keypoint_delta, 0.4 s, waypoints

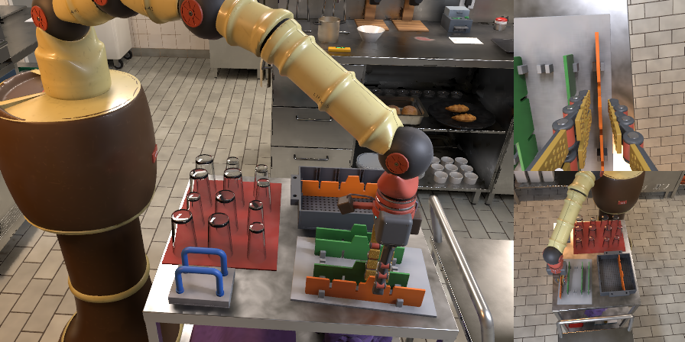R 233 632 605, 0 100 0, -15 0 -99, 22. Base. Camera 699, 0 54 84, 100 0 0

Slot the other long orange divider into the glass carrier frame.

R501502500496501479503501521
